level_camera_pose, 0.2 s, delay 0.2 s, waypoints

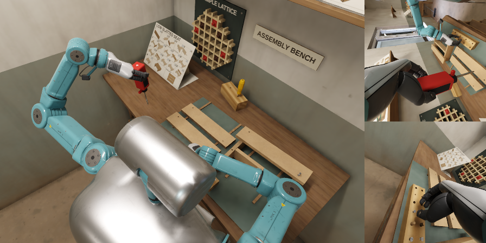R 48 867 492, 0 100 0, -26 0 96, 16, tips 15 31 125, 23 63 125, 6 63 126. L -168 508 669, 45 62 65, -82 0 57, 36, tips 16 -21 124, 23 -72 126, 7 -71 125. Base. Camera 959, 0 77 64, 100 0 0
R512717373500600500474500596016t500500500i500500500m500500500 L458627417545562565418500557036t500500500i500500500m500500500 B500500500

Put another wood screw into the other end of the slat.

R512724372500600500474500596017i500501501 L458627417545562565418500557020t505465487i498520494m499518493
